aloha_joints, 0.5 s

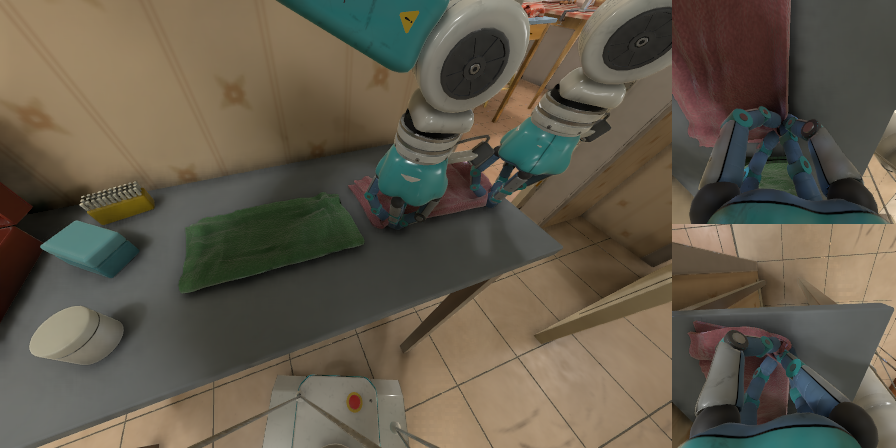R joints 58 55 -77 101 70 -69 -92, 436 -252 817, 5 3 -100, -89 46 -3, 8, tips 0 -15 118, -6 0 123, 0 6 128, -20 0 120. L joints 85 1 -98 71 -96 66 -29, 380 -79 815, 5 2 -100, -47 -88 -5, 8, tips 0 6 125, 14 0 118, 0 -15 119, 0 0 125. Torso joints 485. Base. Head 2 50. Camera 152 3 1074, 64 2 -77, 3 -100 0
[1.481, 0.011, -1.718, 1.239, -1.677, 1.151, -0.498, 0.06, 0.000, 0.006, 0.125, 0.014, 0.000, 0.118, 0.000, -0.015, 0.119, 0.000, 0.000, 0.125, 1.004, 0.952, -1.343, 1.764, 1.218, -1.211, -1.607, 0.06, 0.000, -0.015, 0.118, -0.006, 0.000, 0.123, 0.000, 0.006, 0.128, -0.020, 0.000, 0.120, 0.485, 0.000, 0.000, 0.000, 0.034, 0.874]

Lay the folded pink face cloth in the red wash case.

[1.533, 0.044, -1.680, 1.297, -1.647, 1.189, -0.481, 0.00, 0.000, -0.024, 0.100, -0.010, 0.000, 0.103, 0.000, 0.008, 0.102, 0.041, 0.000, 0.087, 1.039, 0.985, -1.319, 1.820, 1.257, -1.258, -1.588, 0.00, 0.000, -0.003, 0.110, -0.040, 0.000, 0.088, 0.000, -0.042, 0.086, 0.011, 0.000, 0.101, 0.485, 0.000, 0.000, 0.000, 0.034, 0.874]
